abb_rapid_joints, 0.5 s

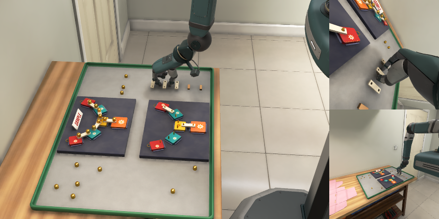R joints 17 71 105 -35 -22, 552 -146 24, 0 -24 -97, 100 1 0, 8, tips 15 30 124, 15 63 125, 6 43 75. Torso joints 875. Base. Camera 429 1045 945, 8 -75 -66, -100 -10 -1
MoveAbsJ [16.7,71.5,104.7,-35.4,-22.0], vmax, fine, tool0;
g_MoveTo 7.8;
Set_thumb [15.4,30.2,124.1];
Set_index [15.5,62.6,125.4];
Set_middle [6.3,43.4,74.6];
Set_torso [875.1];
Set_base [0.0,0.0,0.0];

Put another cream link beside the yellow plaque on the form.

g_MoveTo 0.0;
Set_thumb [15.5,36.6,124.1];
Set_index [16.2,54.4,125.6];
Set_middle [6.3,43.3,74.6];
Set_base [-0.1,0.0,0.0];
